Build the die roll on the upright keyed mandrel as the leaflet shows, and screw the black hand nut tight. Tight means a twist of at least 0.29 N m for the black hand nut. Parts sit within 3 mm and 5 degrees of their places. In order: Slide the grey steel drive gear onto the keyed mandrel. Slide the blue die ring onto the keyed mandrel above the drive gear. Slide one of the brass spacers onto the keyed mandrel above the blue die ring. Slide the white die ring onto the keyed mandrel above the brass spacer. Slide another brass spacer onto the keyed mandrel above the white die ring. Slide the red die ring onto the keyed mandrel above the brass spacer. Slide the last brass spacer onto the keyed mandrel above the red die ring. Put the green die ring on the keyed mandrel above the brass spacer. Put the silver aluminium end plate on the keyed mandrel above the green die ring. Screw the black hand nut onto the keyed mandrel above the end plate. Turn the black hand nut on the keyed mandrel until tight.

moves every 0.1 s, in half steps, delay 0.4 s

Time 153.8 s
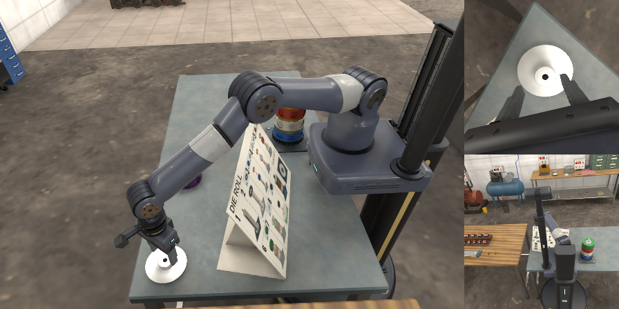C541 R444695363500600500418500558064e508592400

R502518501500500500460
R502508501500500500460
R502502501500500500460
R502496501499500502460
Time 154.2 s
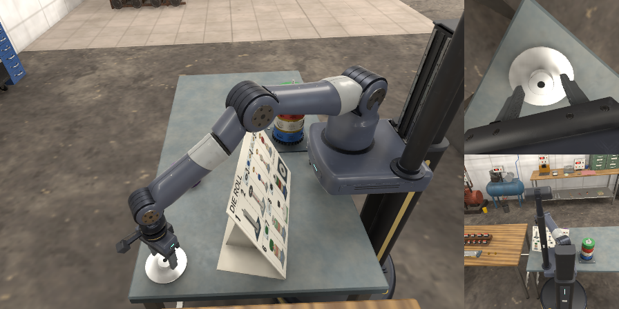C541 R443703365500600500418500558064e506599400

R502496501499500502490
R502496501500500500490
R502496501500500500490
R502494501
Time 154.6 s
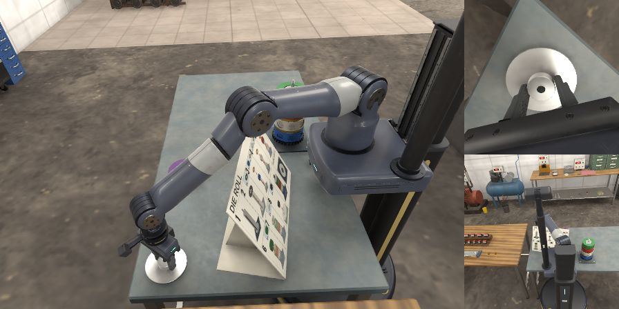C541 R443706365501600500418500558043e506602400

R502492501
R502484501
R502474501
R502460501
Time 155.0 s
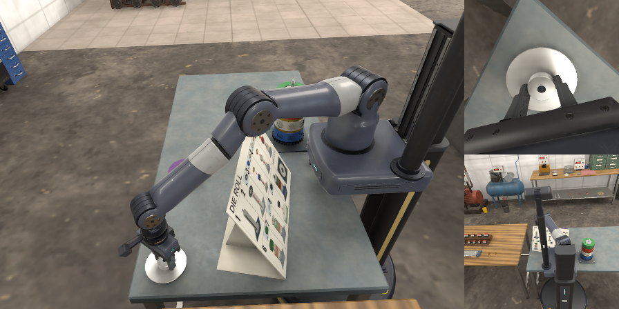C541 R443706365500600500418500558043e506601400

R502450501
R502446501
R503450502
R503460502
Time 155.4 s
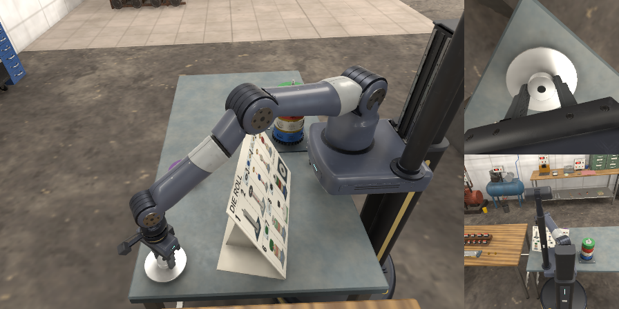C541 R443704365500600500418500558043e506599400

R500474503
R500486503
hold
hold
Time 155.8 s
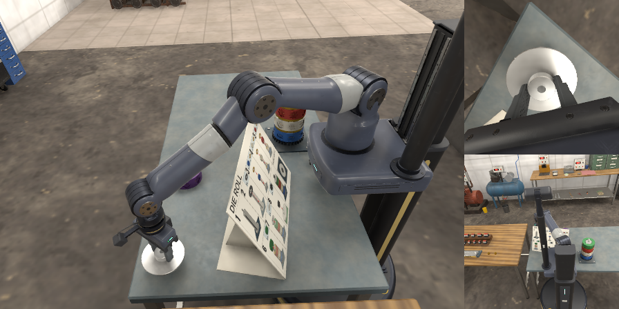C541 R443694365500600500418500558043e508592401

hold
R503484505
R506468512500498500500
R513446531499494502500
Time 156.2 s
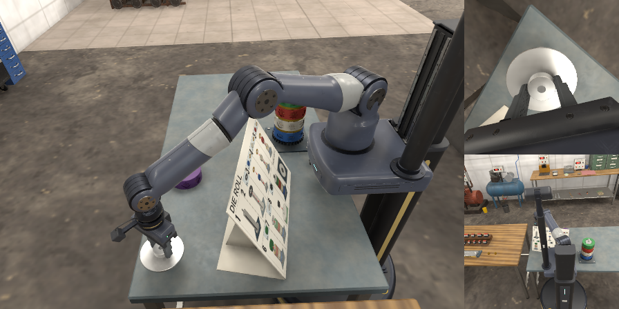C541 R443690365500600500418500558043e508590401

R521432550497490500500
R531422571497488500500
R537418588499486502500
R541420596499484502500
R540422601497482500500
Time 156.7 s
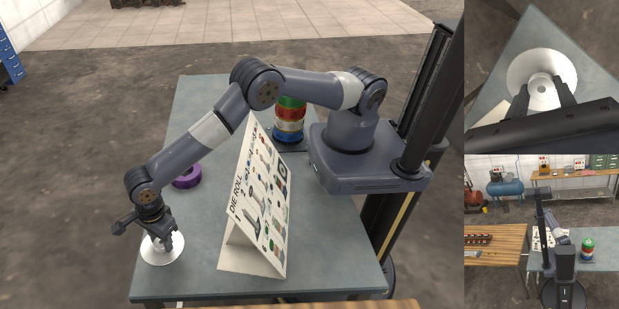C541 R445683369499600499417500555043e511578406

R540424604497482500500
R540424601497482500500
R540424604497482500500
R538428602497482500500
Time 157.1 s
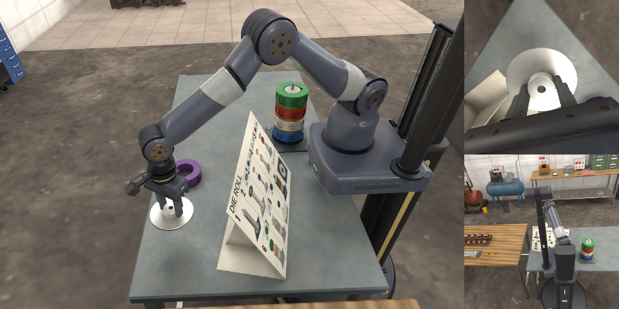C541 R452666388499600498411500545043e520557418

R540428604497482500500
R542428605497482500500
R544434605499482502500
R552440605500484500500
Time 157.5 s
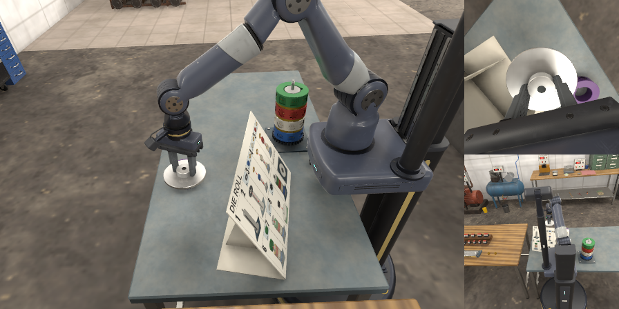C541 R460652407498600495406500534043e528545429

R561450603498484499500
R571460603498484499500
R580470602500484500500
R585478599502486501500
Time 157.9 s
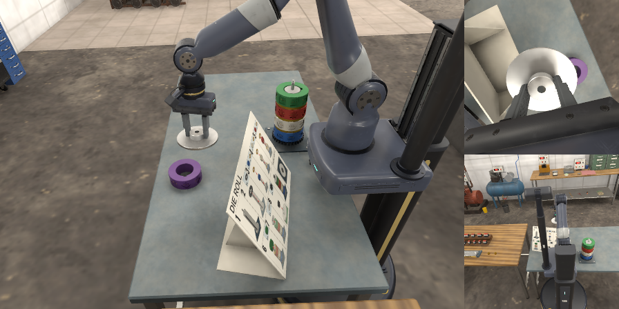C541 R468638429498600493402500521043e542535440

R587486596503488500500
R590494592504488498500
R591500591504488498500
R592504589504490498500
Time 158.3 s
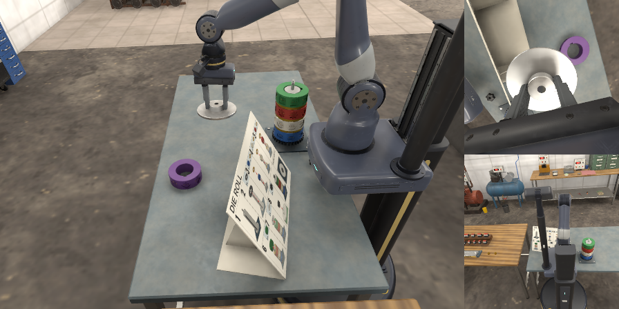C541 R485629454499600492400500508043e561527448

R594510591506490499500
R593514585507492501500
R585516576507492501500
R573514566506494499500
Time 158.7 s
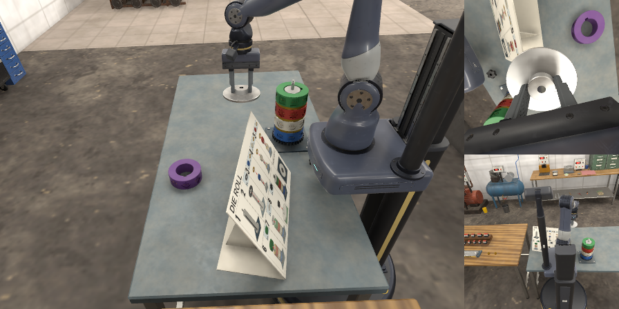C541 R505628474500600494400500500043e573525449

R551510548504496498500
R530506529504496498500
R514502514
hold
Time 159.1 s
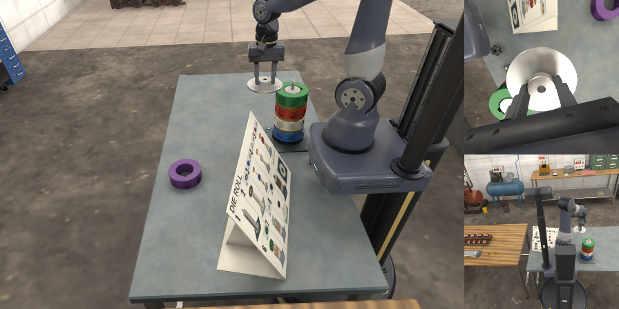C541 R524631491499600498400499493043e579524449

hold
hold
hold
hold
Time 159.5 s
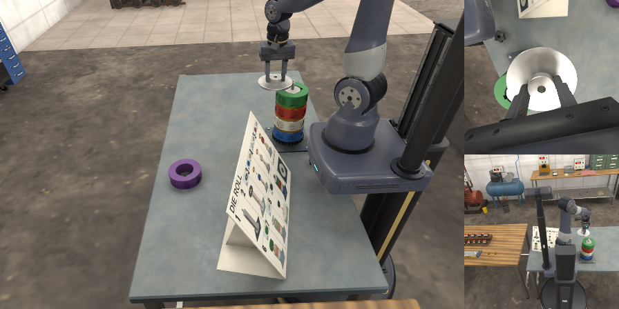C541 R531633497500600500400500491043e580524449

R498500499
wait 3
R511498506
R523498513
R538500526
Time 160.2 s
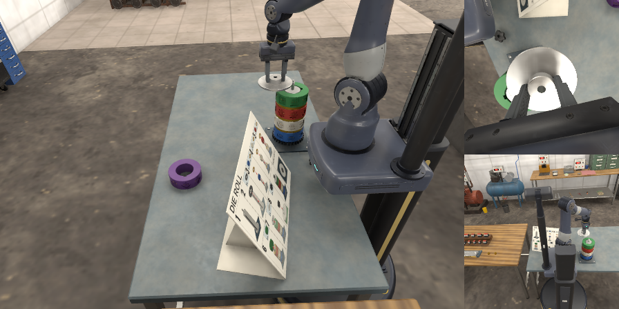C541 R530633496500600500400500491043e580524449

R554502535
R560502540
R558504539
R544508528
R527508517
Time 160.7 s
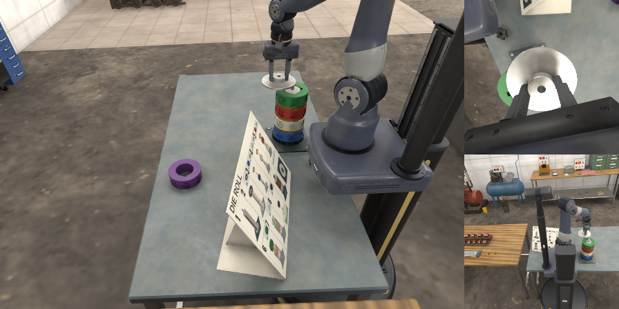C541 R535633499500600500400500491043e581524449

R512506507
R503504502
R500504500
R498504499
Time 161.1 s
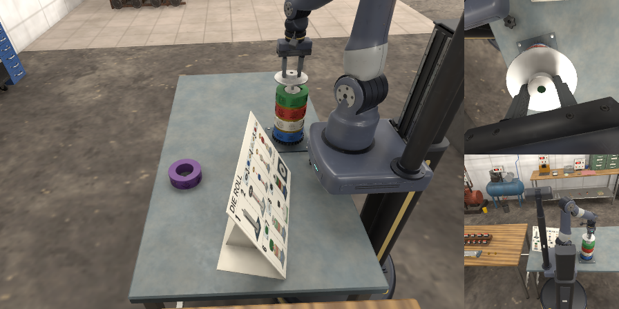C541 R547635507500600500400500491043e581524450

R498504499
R500504500
hold
R500500500
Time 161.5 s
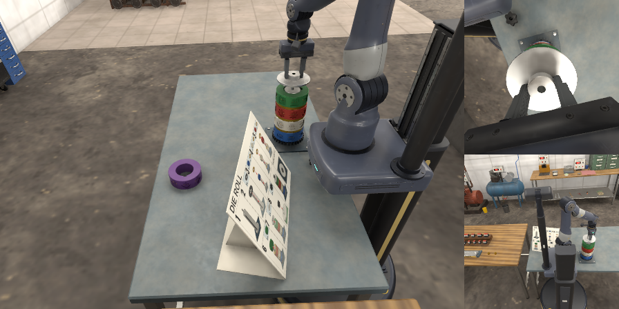C541 R548636508501600500400501491043e581524451

hold
hold
R500504500
R501512498
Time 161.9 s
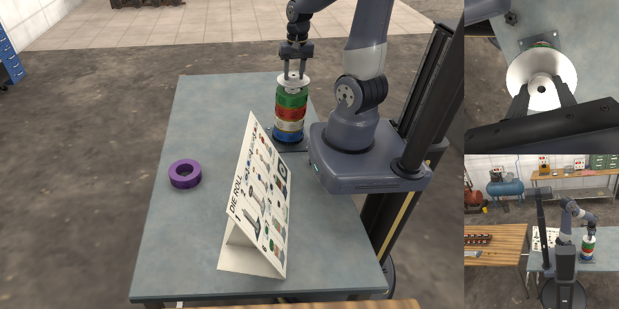C541 R548637508501600500400501491043e581524451

R501520498
R502522501
R502522501
R500522500
R500516500
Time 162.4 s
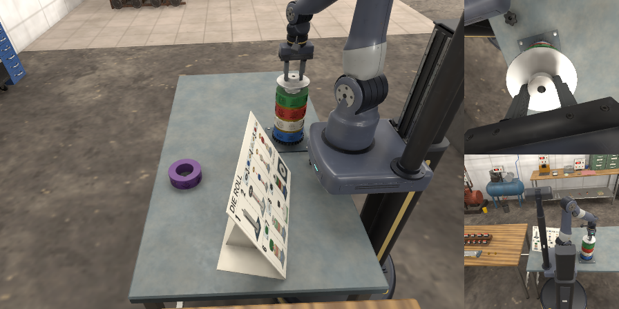C541 R548640508501600500400501491043e580525453

R500512500500500500517
hold
hold
hold
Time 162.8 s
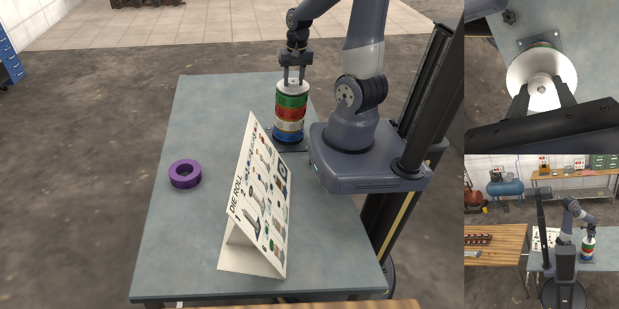C541 R549645508501600500400501491043e577525457

hold
hold
R500488500
R500474500500500500506
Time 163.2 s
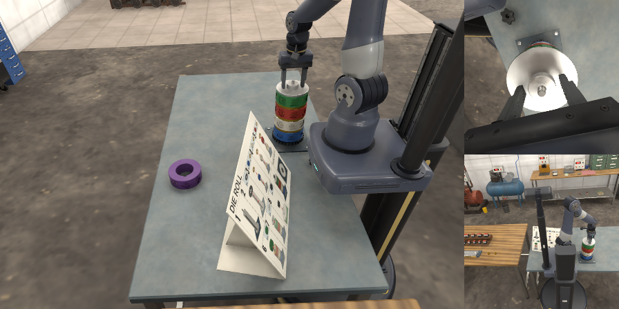C541 R549646508500600500400500491060e577525458

R498454499
R495442496
R478444480500502500500
R456458462500504500500
R441482453497506500500
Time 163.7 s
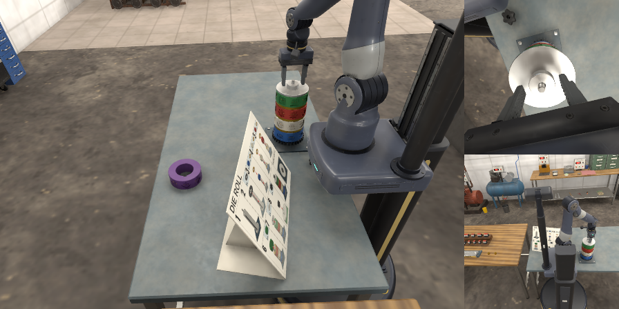C541 R549640508500600500400500491066e580525453

R439504451497506500500
R450516463497504500500
R469516478
R485510490499502502500
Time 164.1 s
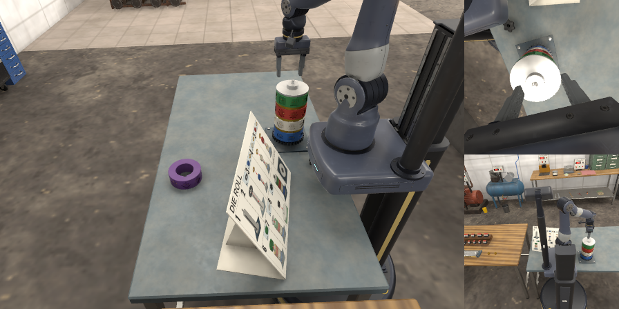C541 R542631503500600500400500494066e583524447

hold
hold
hold
B497500500
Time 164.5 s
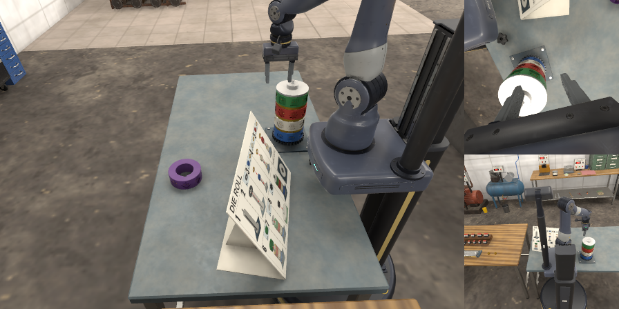C541 R532634496500600499400500496066e581524448

B489501500
R503500500 B478502500
B467504500
R506498499500500500500 B457505500
B448506500
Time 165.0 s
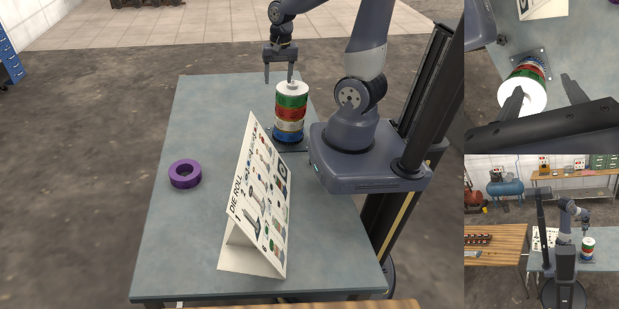C541 R533634495500600499400500497066e581524448

R502500501 B441506501
B437506501
B435506500
B435507500
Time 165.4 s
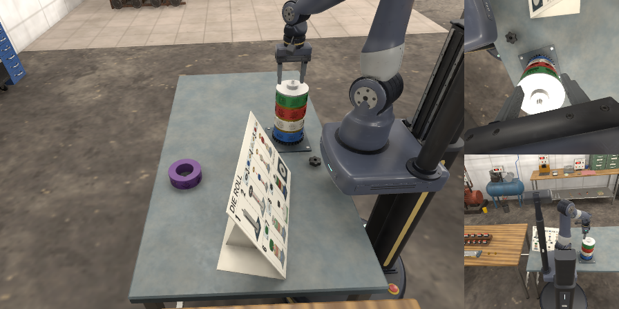C541 R546634494500600499400500497066e594524447

B436507500
B440506500
B447505500
B455505501
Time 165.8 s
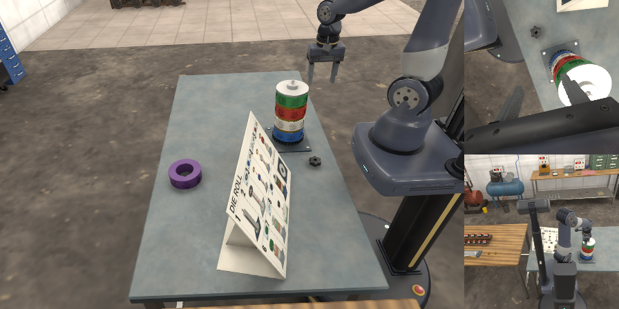C541 R573634493500600499400500497066e621524446

B465504501
B475503500
B488501500
hold
